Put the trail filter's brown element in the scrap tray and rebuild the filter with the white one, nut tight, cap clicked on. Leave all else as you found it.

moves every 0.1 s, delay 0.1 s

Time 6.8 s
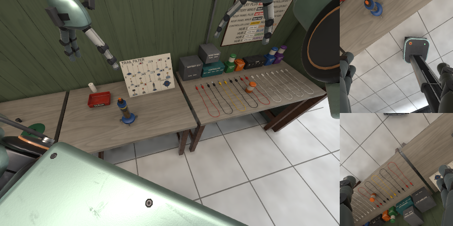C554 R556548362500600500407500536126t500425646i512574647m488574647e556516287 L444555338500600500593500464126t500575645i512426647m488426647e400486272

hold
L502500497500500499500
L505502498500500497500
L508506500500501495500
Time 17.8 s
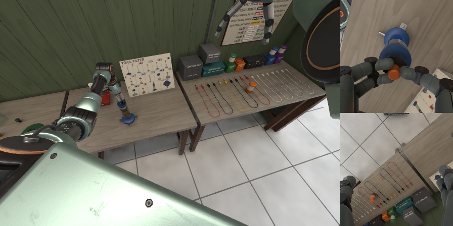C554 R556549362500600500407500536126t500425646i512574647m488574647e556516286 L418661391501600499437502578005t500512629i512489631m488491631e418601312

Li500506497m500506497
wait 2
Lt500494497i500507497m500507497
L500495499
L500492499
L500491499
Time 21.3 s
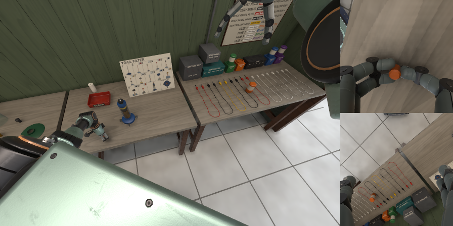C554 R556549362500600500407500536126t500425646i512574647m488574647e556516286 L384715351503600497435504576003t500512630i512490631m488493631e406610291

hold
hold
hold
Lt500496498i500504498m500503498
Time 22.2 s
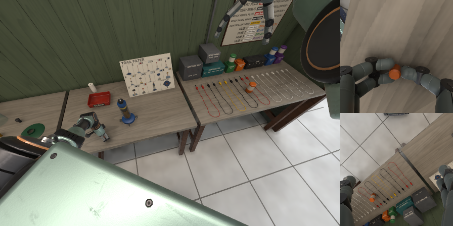C554 R556549362500600500407500536126t500425646i512574647m488574647e556516286 L384716351502600497435504576006t500513630i512489631m488491631e407610293

Lt500511501i500489499m500487499
Lt500512501i500491499
Lt500512501i500494499m500492499
Lt500508501i500498500m500497500
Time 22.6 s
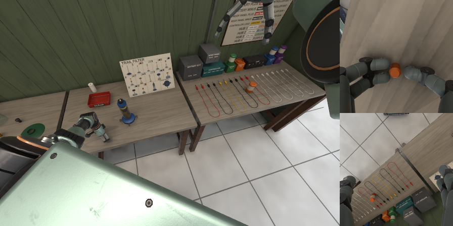C554 R556549362500600500407500536126t500425646i512574647m488574647e556516286 L384716351502600497435503576023t500522630i512481631m488482631e407610293

hold
Lt500502500
hold
Lt500499500
L501498499t500498500
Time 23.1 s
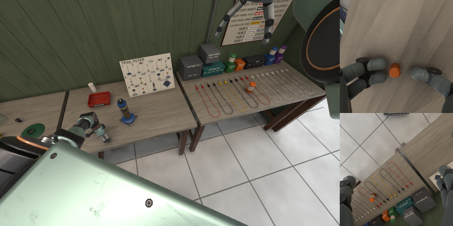C554 R556549362500600500407500536126t500425646i512574647m488574647e557516286 L384716351502600497435503576032t500528629i512479631m488479630e407610293

Lt500497501
hold
Lt500497500
hold
Lt500498500
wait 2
L500487498
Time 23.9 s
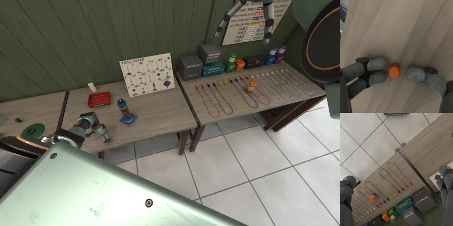C554 R556549362500600500407500536126t500425646i512574647m488574647e557516286 L384716351502600497435504576028t500524630i512479631m488479630e407610293

L500477498
L500473498t500499500
L501477498
L501485498
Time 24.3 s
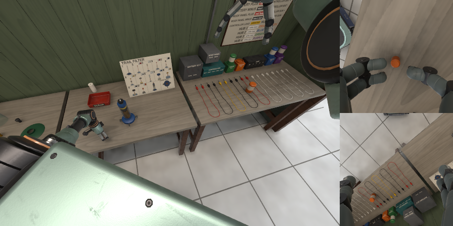C554 R556549362500600500407500536126t500425646i512574647m488574647e557516286 L384708351502600497436503576027t500523630i512479631m488479631e401609287

L501494499
hold
hold
hold
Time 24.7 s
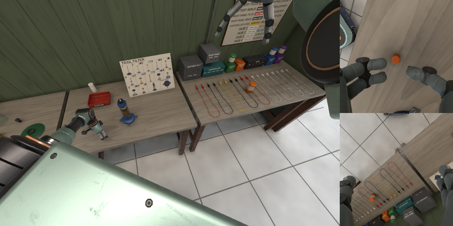C554 R556549362500600500407500536126t500425646i512574647m488574647e557516286 L384706351502600497435503576027t500523630i512479631m488479631e398608285

Lt500506506i500494506m500494506
Lt500521515i500478515m500478515
Lt500536517i500459517m500459517
Lt500541510i500455509m500455509
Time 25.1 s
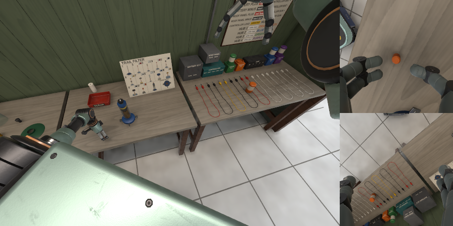C554 R556549362500600500407500536126t500425646i512574647m488574647e557516286 L384706351502600497435504576051t500535640i512466641m488466641e398608285

Lt500529503
L501498499t500519498i500484498m500484498
hold
Lm500498500
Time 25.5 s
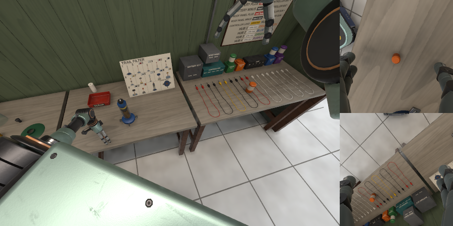C554 R556549362500600500407500536126t500425646i512574647m488574647e557516286 L384706351502600497436504576126t500572646i512427647m488427647e398608285

L500496498t500497499i500505500m500505500
L501484500t500488500i500512500m500512500
L503470502t500488500i500512500m500512500
L507458506t500490500i500511500m500511500
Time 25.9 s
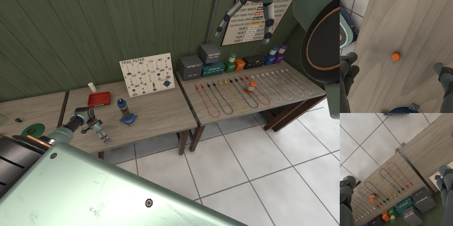C554 R556549362500600500407500536126t500425646i512574647m488574647e557516286 L385702352502600497435503576115t500566646i512434647m488434647e397607283

L512453511500501500500t500493500i500511500m500511500
L518453518t500495500i500511500m500511500
L522458523501501500500t500495500i500511500m500511500
L525461527t500494500i500511500m500511500
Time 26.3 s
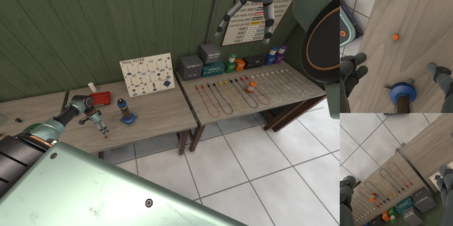C554 R556549362500600500407500536126t500425646i512574647m488574647e557516286 L390684358502600498436503577093t500557646i512447647m488447647e389600283

L526463528t500493500i500511500m500511500
L527463529500500501500t500492500i500511500m500511500
L528462529t500492500i500512500m500512500
L527463528501501501500t500491500i500511500m500511500
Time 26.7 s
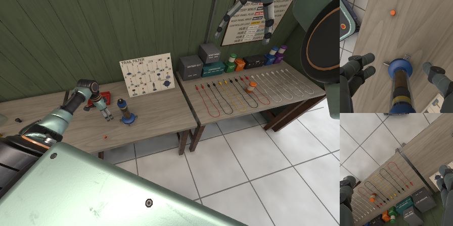C554 R556549362500600500407500536126t500425646i512574647m488574647e557516286 L401668370501600499437502577072t500549646i512460647m488460647e394600291

L527463529t500491500i500505500m500505500
L527463529t500491500i500504500m500504500
L526467528t500489500
L524482525501501501500t500498499i500504499m500505499
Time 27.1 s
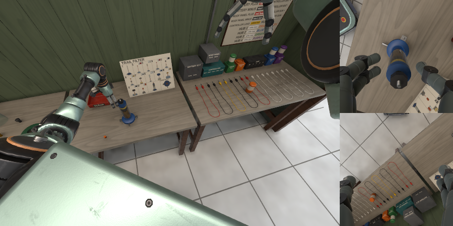C554 R556549362500600500407500536126t500425646i512574647m488574647e557516286 L412653383501600499437501578054t500539646i512468647m488468647e404601302

L520500521t500497500i500501500m500501500
L512517511t500498500i500502500m500502500
L505525503t500493499i500503499m500503499
L500522498t500499500i500501500m500501500
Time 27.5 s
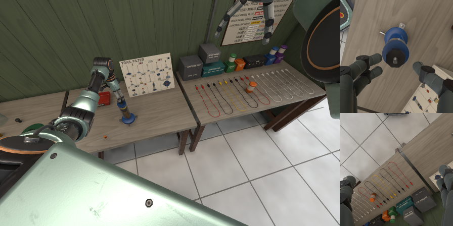C554 R556549362500600500407500536126t500425646i512574647m488574647e556516286 L418656391500600499438500579047t500534646i512470647m488470647e416601311

L499514498t500498500i500499500m500499500
L500506498
hold
hold
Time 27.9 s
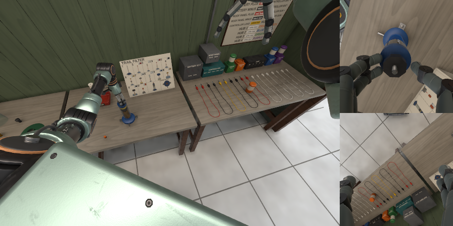C554 R556548362500600500407500536126t500425646i512574647m488574647e556516286 L418661391500600500438500578044t500531646i512470646m488470647e418602311

hold
Lt500495500i500504500m500504500
Lt500488500i500512500m500512500
Lt500488500
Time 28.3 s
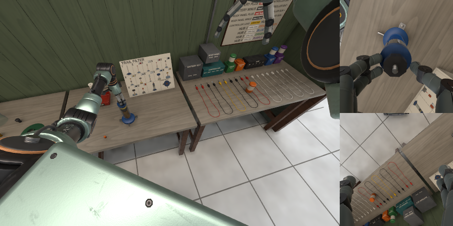C554 R556549362500600500407500536126t500425646i512574647m488574647e556516286 L418661391500600500438500578040t500529646i512471646m488472647e418602311

Lt500498500i500501500m500501500
Lt500495497i500504498m500503498
Lt500485493i500512495m500510495
Lt500476489i500519493m500518493
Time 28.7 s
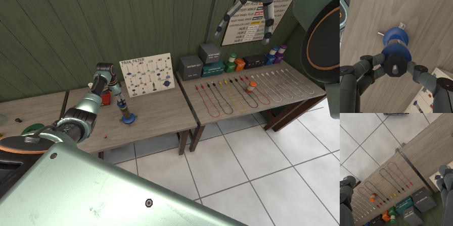C554 R556549362500600500407500536126t500425646i512574647m488574647e556516286 L418661391500600500438500578030t500523645i512475647m488477646e417602311

hold
L500497498501497500500t500477490i500520493m500518494
L500497498501478500500
L500497498500456500500
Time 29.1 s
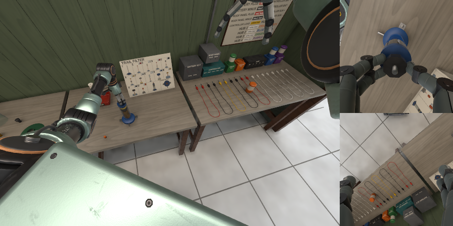C554 R556549362500600500407500536126t500425646i512574647m488574647e556516286 L418662391500600500435500576027t500521644i512476646m488478645e418602310

L500497497500445500500
L500497497501444500500
L501497497501443500500
L501497497500442500500
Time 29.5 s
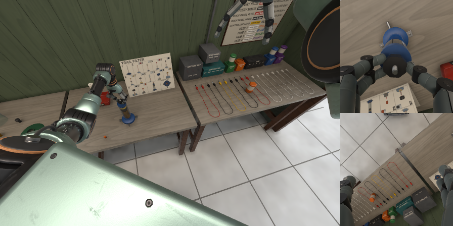C554 R556549362500600500407500536126t500425646i512574647m488574647e556516286 L418662390500600500400500508027t500521644i512476646m488478645e417602310

L501497497500443500500
L502497497500443500500
L502497497501443500500
L502497497501444500500
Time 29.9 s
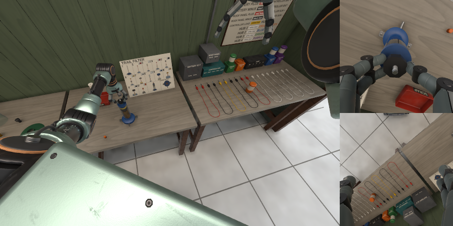C554 R556548362500600500407500536126t500425646i512574647m488574647e557516286 L418662390500600500426500433027t500522644i512477646m488478645e417602310

L502497498501443500500
L502497498500443499500
L502497498500443499500
L503497499500444500500
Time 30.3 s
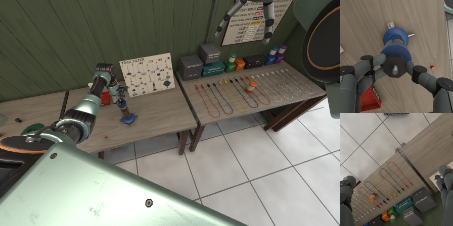C554 R556548362500600500407500536126t500425646i512574647m488574647e557516286 L418662390500600500498500400027t500521644i512477646m488478646e417603310

L503497499500443500500
L502497499501443500500
L502497499501443500500
L502497500501443500500
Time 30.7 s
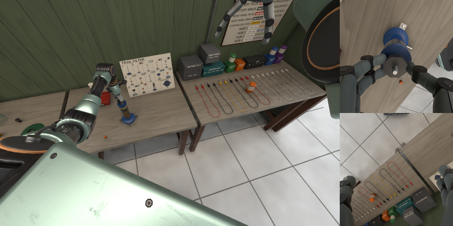C554 R556548362500600500407500536126t500425646i512574647m488574647e557516286 L419661390500600500571500430027t500521644i512477646m488478646e417603310

L502497500500442500500
L502497500500443500500
L501497500501443500500
L501497500501443500500
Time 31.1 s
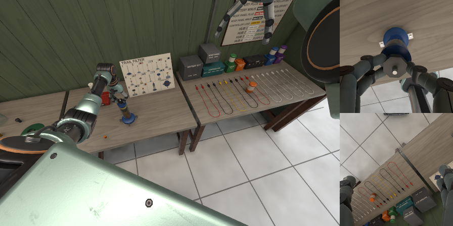C554 R556548362500600500407500536126t500425646i512574647m488574647e557516286 L419661390500600500600500505027t500521644i512477646m488478646e418603310

L500497500501444500500
L500497500500443500500
L500497500500442500500
L500497500501447500500
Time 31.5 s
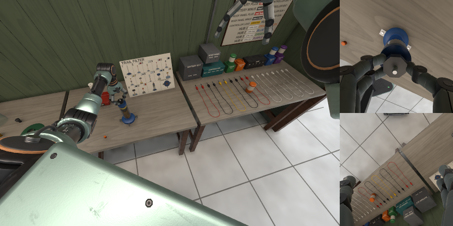C554 R556549362500600500407500536126t500425646i512574647m488574647e556516286 L419661391500600500565500576027t500521644i512476646m488478646e418602310

L500497499501465500500
hold
hold
L500497499500500500500
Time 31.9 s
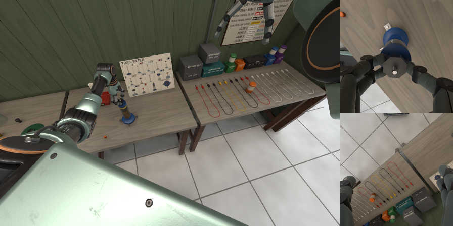C554 R556549362500600500407500536126t500425646i512574647m488574647e557516286 L419661391500600500530500595027t500521644i512476646m488478646e418602310

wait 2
Lt500483494i500515496m500514496
Lt500494498i500505499m500505499
Lt500501500i500499500m500499500
L500497499500501500500t500502500i500498500m500498500
Lt500503500i500497500m500497500
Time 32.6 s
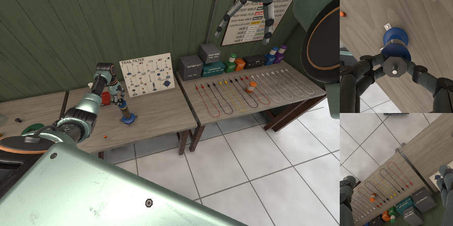C554 R556548362500600500407500536126t500425646i512574647m488574647e556516286 L419661391500600500530500595030t500523645i512474646m488476646e418602311

L500498498500505500500t500504500i500497500m500497500
L501498498501522501500
L501499497500540501500m500498500
L501499497500551500500i500500499m500499499
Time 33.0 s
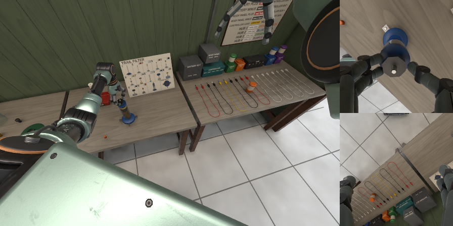C554 R556549362500600500407500536126t500425646i512574647m488574647e556516286 L419661391500600501549500587037t500527645i512471647m488473646e418602311

L501499497500554500500t500502500m500499500
L501499497500554500500t500503500i500499500m500499500
L501499497500555500500t500503501i500499501
L501498497500555500500
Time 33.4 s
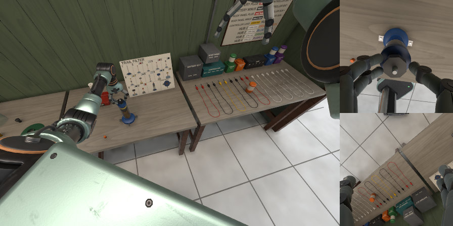C554 R556549362500600500407500536126t500425646i512574647m488574647e556516286 L419661391500600500596500529040t500529645i512471646m488472646e417603310

L500498497500555501500m500499500
L500498497500555501500
L500498497500555500500
L500498497500554500500
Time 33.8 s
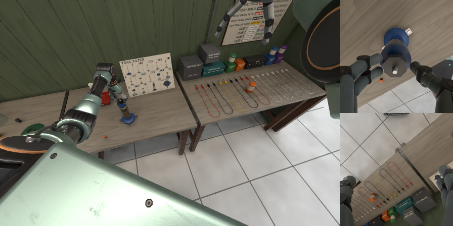C554 R556549362500600500407500536126t500425646i512574647m488574647e556516286 L419661390500600500588500452042t500530646i512470647m488471646e417603310

L500499497500554500500
L500499498500555500500
L500498498500555500500
L500498498500555500500
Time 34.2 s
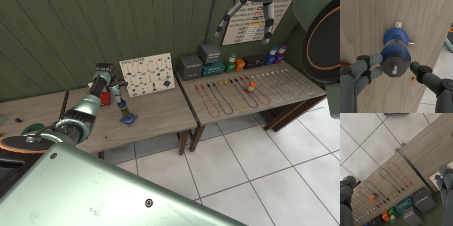C554 R556549362500600500407500536126t500425646i512574647m488574647e556516286 L419661390500600500528500404042t500530646i512470647m488471646e416603309

L499499498500554501500
L499499499500553501500
L500498499500554500500
L500498499500555500500
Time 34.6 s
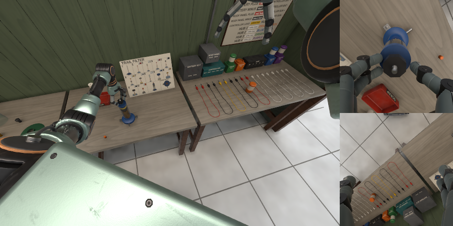C554 R556549362500600500407500536126t500425646i512574647m488574647e556516286 L418661390500600500452500412042t500530646i512470647m488471646e416603309

L500498499500555500500
L500498499500555501500
L501498499500555501500
L501499499500555501500
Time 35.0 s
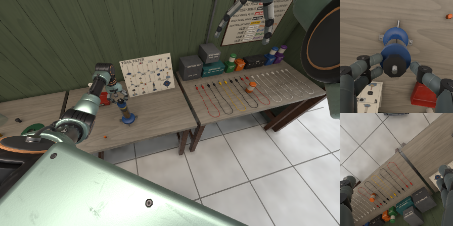C554 R556549362500600500407500536126t500425646i512574647m488574647e556516286 L418661390500600500404500472042t500530646i512470647m488471646e416602310

L501499499500555500500
L501498499500554500500
L501498500500554500500
L501498499500554501500
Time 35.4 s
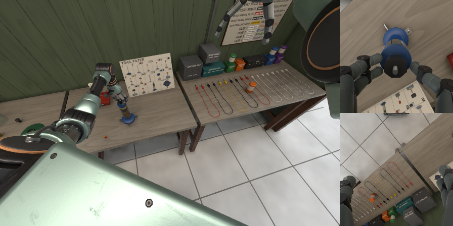C554 R556549362500600500407500536126t500425646i512574647m488574647e556516286 L418661390500600500412500548042t500530646i512470647m488471646e417602310

L501498499500550501500
L501499498500532500500
L501498498500514500500
hold
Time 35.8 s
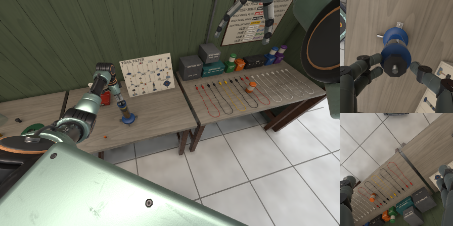C554 R556549362500600500407500536126t500425646i512574647m488574647e556516286 L418661391500600500453500588042t500530646i512470647m488471646e417602310

hold
L500499498500499500500t500495500i500505500m500503501
Lt500488500i500512500m500511501
L501498499500499500500t500488500i500512500m500511500
Lt500497499i500503499m500503499
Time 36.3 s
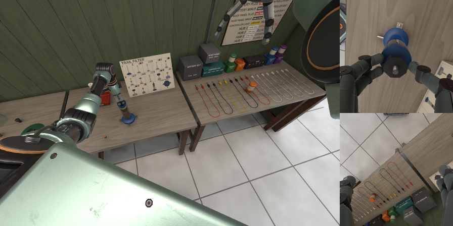C554 R556549362500600500407500536126t500425646i512574647m488574647e556516286 L418661391500600500453500588035t500526646i512475647m488473647e417602310

L501499499500499500500t500491496i500507497m500506497
L501499499500495500500t500483492i500513494m500512495
L500498498501478500500t500480491i500516494m500515495
L500497498501460500500i500516494
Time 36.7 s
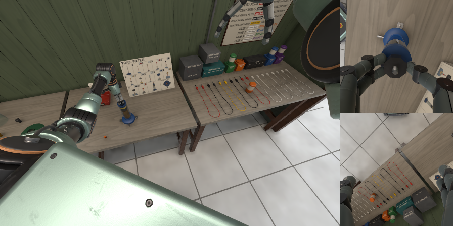C554 R556549362500600500407500536126t500425646i512574647m488574647e556516286 L418661391500600500450500587028t500522645i512477646m488477646e418602311

L501497498501449500500t500480492i500518494m500516495
L501497498500446500500t500479492
L501497498500445500500m500517495
L501497498500446500500t500477490i500519493m500518494
